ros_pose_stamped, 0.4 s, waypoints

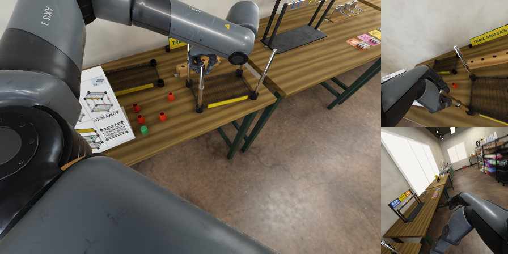R 466 -344 410, 59 61 -53, 72 -70 0, 96, tips 17 -13 122, 29 106 123, 6 107 125, -18 107 121. L 565 228 237, 3 0 -100, -5 -100 -1, 11, tips 17 -31 124, 24 -57 125, 6 -59 125, -13 -40 67. Base. Camera 111 33 643, 47 25 -85, 47 -88 0
right_pose: {position: {x: 0.4662, y: -0.3443, z: 0.4104}, orientation: {x: -0.806, y: -0.343, z: -0.445, w: 0.187}}
right_gripper: {position: 0.0960}
right_thumb: {thumb_x: 0.0168, thumb_y: -0.0127, thumb_z: 0.1219}
right_index: {index_x: 0.0291, index_y: 0.1060, index_z: 0.1235}
right_middle: {middle_x: 0.0056, middle_y: 0.1070, middle_z: 0.1246}
right_ring: {ring_x: -0.0180, ring_y: 0.1068, ring_z: 0.1211}
left_pose: {position: {x: 0.5654, y: 0.2284, z: 0.2372}, orientation: {x: -0.999, y: 0.027, z: -0.015, w: 0.003}}
left_gripper: {position: 0.0110}
left_thumb: {thumb_x: 0.0166, thumb_y: -0.0307, thumb_z: 0.1237}
left_index: {index_x: 0.0244, index_y: -0.0572, index_z: 0.1248}
left_middle: {middle_x: 0.0056, middle_y: -0.0591, middle_z: 0.1250}
left_ring: {ring_x: -0.0131, ring_y: -0.0401, ring_z: 0.0666}
base: {forward: 0.0000, left: 0.0000, turn_left: 0.000}

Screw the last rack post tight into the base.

right_pose: {position: {x: 0.4657, y: -0.3448, z: 0.4105}, orientation: {x: -0.806, y: -0.342, z: -0.446, w: 0.187}}
left_pose: {position: {x: 0.5658, y: 0.2269, z: 0.2368}, orientation: {x: -0.993, y: 0.116, z: -0.015, w: 0.001}}
left_gripper: {position: 0.0000}
left_thumb: {thumb_x: 0.0195, thumb_y: -0.0550, thumb_z: 0.1151}
left_index: {index_x: 0.0234, index_y: -0.0461, index_z: 0.1198}
left_middle: {middle_x: 0.0056, middle_y: -0.0484, middle_z: 0.1193}
left_ring: {ring_x: -0.0131, ring_y: -0.0401, ring_z: 0.0636}
